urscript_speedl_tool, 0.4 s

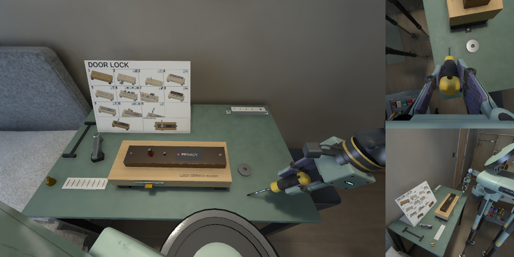R 258 390 163, -31 95 6, 19 0 98, 31. Base. Head 22 48. Camera 534, 0 74 67, 100 0 0

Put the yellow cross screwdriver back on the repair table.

speedl(in_tool([-0.133, 0.001, 0.063, 0.00, -0.27, 0.00]), a=5)
rq_move(255)
set_base([0.000, 0.000, 0.000])
set_head([0.00, 0.00])
